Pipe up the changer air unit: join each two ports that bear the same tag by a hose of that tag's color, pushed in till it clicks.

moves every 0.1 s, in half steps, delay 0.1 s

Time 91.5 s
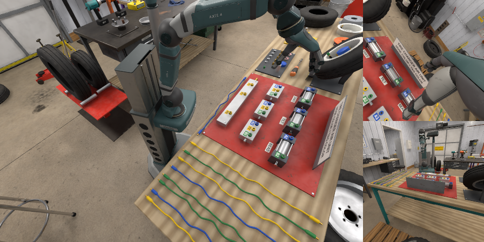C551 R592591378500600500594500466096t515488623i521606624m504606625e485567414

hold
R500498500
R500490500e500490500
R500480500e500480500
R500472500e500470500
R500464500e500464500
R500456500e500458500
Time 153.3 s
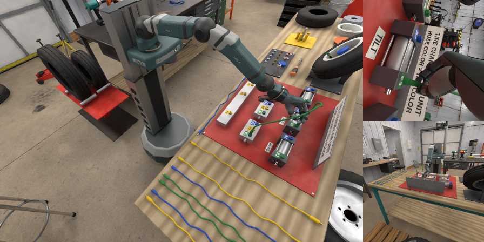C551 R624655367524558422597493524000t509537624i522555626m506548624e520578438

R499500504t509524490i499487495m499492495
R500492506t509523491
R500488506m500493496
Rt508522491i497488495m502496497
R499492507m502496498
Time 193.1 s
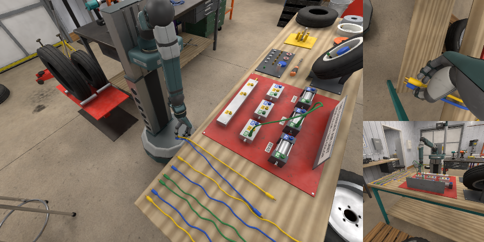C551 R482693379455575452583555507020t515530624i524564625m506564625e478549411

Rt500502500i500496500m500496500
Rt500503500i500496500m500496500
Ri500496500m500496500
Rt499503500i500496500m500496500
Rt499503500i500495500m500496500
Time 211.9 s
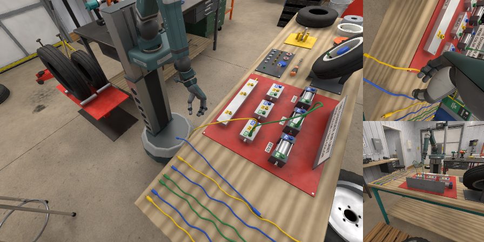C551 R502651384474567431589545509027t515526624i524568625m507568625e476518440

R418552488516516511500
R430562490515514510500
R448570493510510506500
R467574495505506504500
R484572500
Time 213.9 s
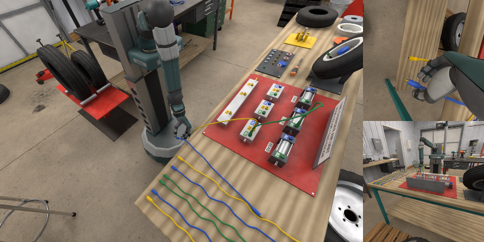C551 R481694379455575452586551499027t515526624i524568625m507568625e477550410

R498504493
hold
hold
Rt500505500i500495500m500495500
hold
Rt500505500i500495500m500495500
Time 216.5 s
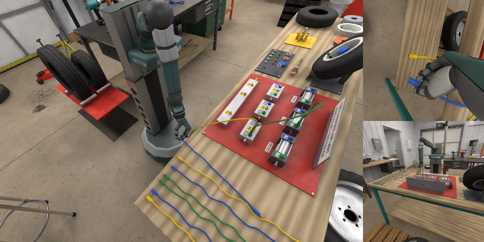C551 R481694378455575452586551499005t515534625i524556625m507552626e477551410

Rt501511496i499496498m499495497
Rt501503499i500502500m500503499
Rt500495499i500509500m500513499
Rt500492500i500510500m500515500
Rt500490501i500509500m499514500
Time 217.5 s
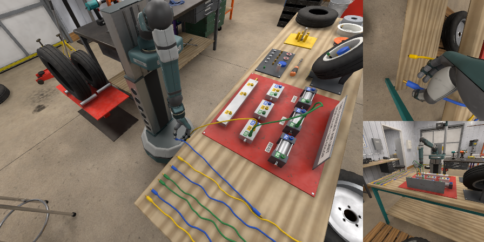C551 R481694378455575452586551499028t515526624i524568625m506568625e477551410

R500496503i500499500
R503488505
R507480511500498500500
R507472516500496500500
R508468518500496500500
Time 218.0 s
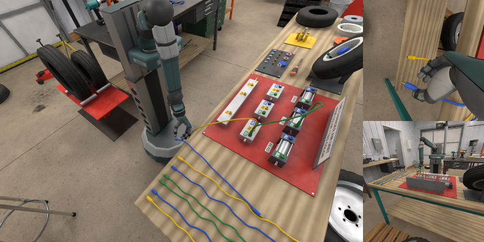C551 R482691379455575452586551500027t515526624i524567625m506568625e477549411

R508470518500496500500
R507476514
R506482508500498500500
R503490505
hold
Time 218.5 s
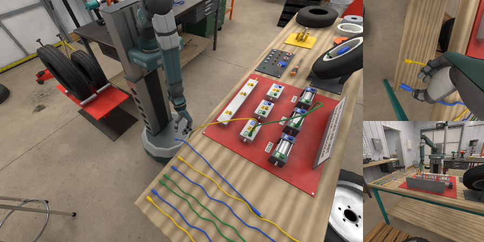C551 R484685383457575450586551502027t515526624i524567625m506568625e478542415

hold
hold
R494514498
R488528492497500500500
R482538487494500500500
R480542483494500500500
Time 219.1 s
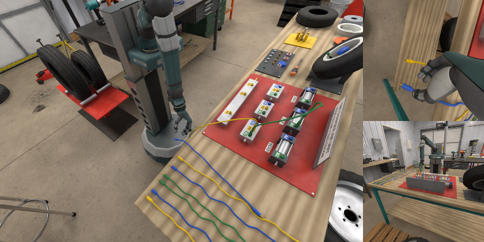C551 R482687382456575450586551502027t515526624i524567625m506568625e478544414

R483534477497502500500
R488520474500504500500
R494510479500504500500
R496506486
R498504493
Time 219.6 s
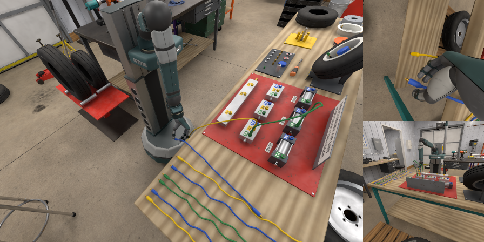C551 R479695377455573449586552499027t515526624i524567625m506568625e476552409

hold
hold
Rt500505500i500496500m500495500
hold
Ri500495500
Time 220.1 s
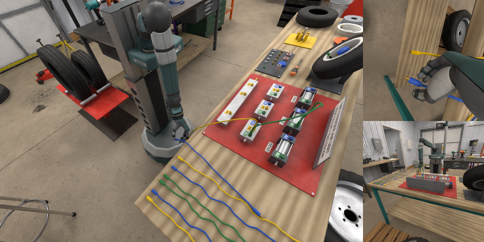C551 R478695376455573449586552498023t515528624i524566625m506566625e475552408

Rt500504500i500495500m500495500
Rt500503500i500495500m500495500
Rt500504500i500495500m500495500
Rt500504500i500495500m500495500
Rt500504500i500495500m500495500
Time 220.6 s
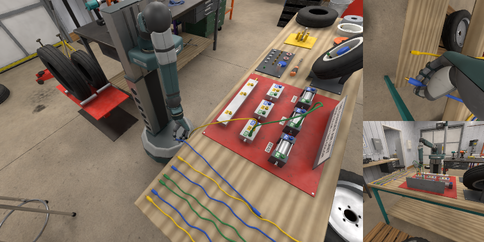C551 R478695376455573449586552498011t515533624i524559626m506559625e475552408

Rt500499500i500500499m500495500
Rm500495500
Rm500495500
Rm500495500
Ri500501501m500494500
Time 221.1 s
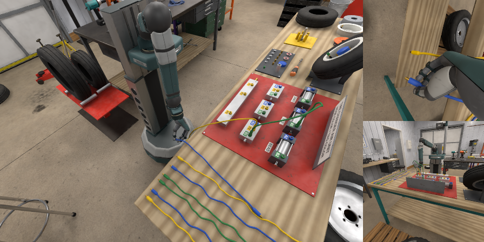C551 R478695376455573449586552498008t515532625i524558625m506552626e475552408

Rt501505499i499500500m500498499
Rt501510498i499498500m500497498
Rt501511498i499496499m500497497
hold
Rt501511497i499495498m499494497
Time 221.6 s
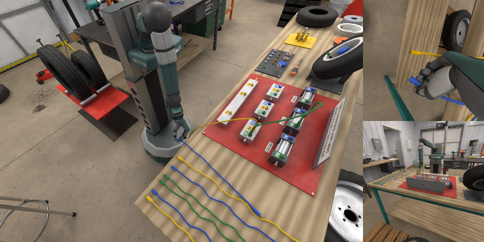C551 R478695376455573449586552498005t515534625i523559625m507551626e475552408

Rt501513496i499494498m499493497
hold
hold
R499474502t502517494i499492497m499491495
R496446502t502519493i499491497m499490495
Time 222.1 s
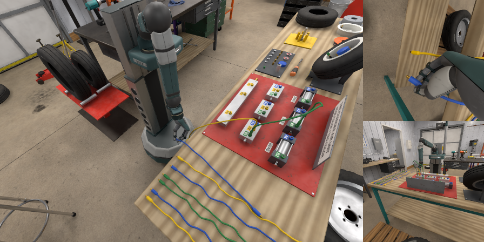C551 R478695376455573449586552498005t515535625i523558625m507551626e475552408

R495416503t502519493
R495396503500502500500
R495386503t502521493i498491497
R495388503502500501500t502523491i497489496m497488493
R495388506502494504500t502526490i497488496m497487493
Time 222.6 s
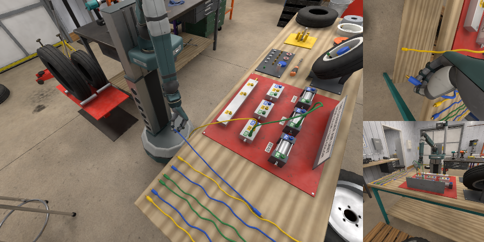C551 R478670377454573449586552498004t516535624i524558625m508550626e471532420

R495388509503490505500t502527489i497487495m496486492
R497388513503484508500
R498388517505478512500i498486495
R497390521507472514500
R499390523507466516500
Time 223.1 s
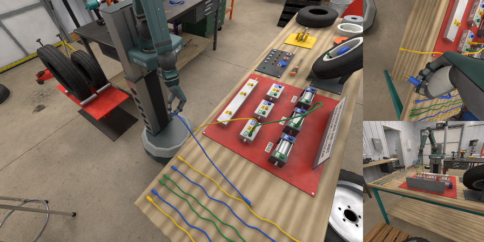C551 R477640381457571445581558511003t516535625i524557625m509550626e462512444

R501392527510458519500
R502392531512452520500t503528488m496485492
R502392531512448520500
R501392533514448520500
R502390531516446519500
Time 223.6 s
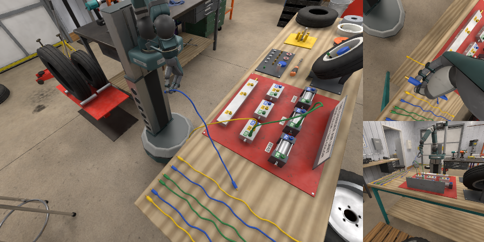C551 R479612389469570436558568546002t515535624i525557625m507549626e453503470

R502390531514446517500
R502392531514446515500
R502392531515446513500
R504390530517446514500
R503392527516448511500
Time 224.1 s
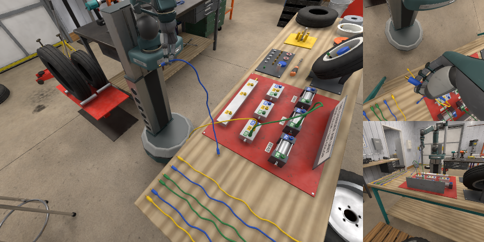C551 R480583398491575435518565573002t515535624i525557625m506549626e446502486

R503400527516450509500
R503412524515456507500
R504432517512466505500
R503454508509478502500
R502476504506488502500
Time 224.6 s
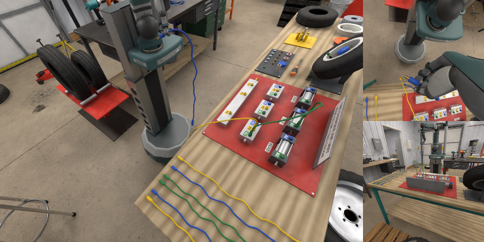C551 R482561404509583445484556581002t515536624i525557626m506549626e444502490

hold
R501500498500500500500
hold
hold
hold
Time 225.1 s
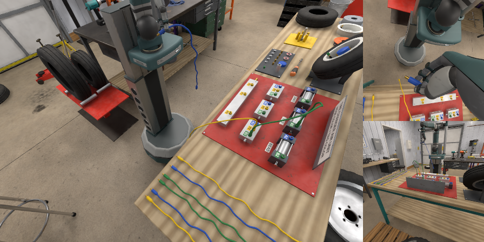C551 R482559405510584446481555582002t515536624i525557626m506549626e444502489

hold
hold
hold
hold
hold
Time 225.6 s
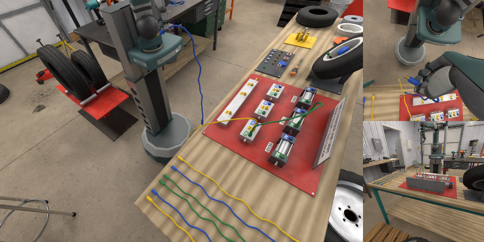C551 R482559405510584446481555582002t515536624i525557626m506549626e444502489

hold
hold
hold
hold
hold
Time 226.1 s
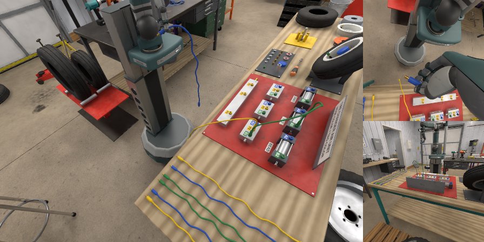C551 R482559405510584446481555582002t515536624i525557626m506549626e444502489

hold
hold
R510510519506494502500
R523524541510486506500
R536542560512478508500
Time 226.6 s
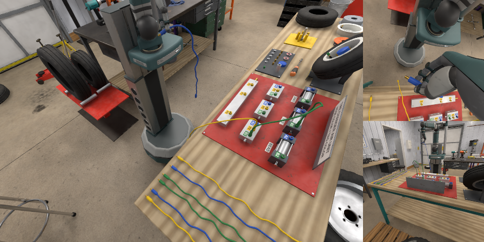C551 R483561408511585449478552582002t515536624i525557626m506549626e444502489

R541558566510474506500
R542574562503476503500
R542586552495480496500
R540594545491482492500
R540596539488484490500
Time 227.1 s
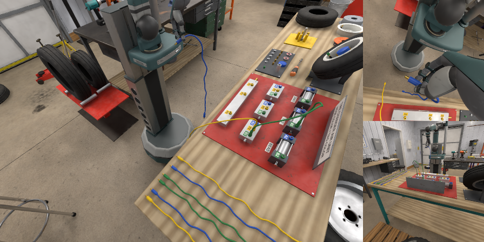C551 R496579424518587454461550577002t515536624i525557626m506549626e440502490

R541596535486486485500
R545596531486490483500
R557592523484498479500
R570584510482508472500
R581568488482524463500
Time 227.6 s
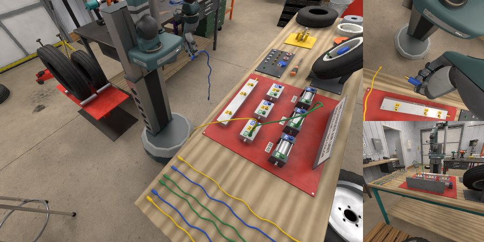C551 R509603431534576445464565567002t515536624i525557626m506549626e440502487

R588548470482536456500
R589528458486542451500
R587512448490544450500
R583504442493544449500
R582502438496544446500
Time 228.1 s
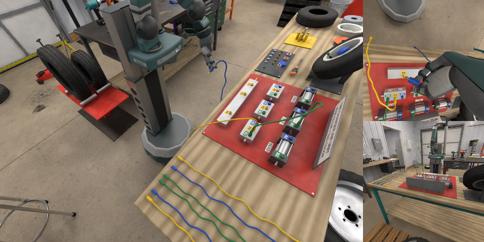C551 R531612420536554424515577562002t515536624i525557626m506549626e453502479

R583502437499542446500
R584504435500540445500
R584514433503538444500
R584524433507536446500
R583538431510532448500
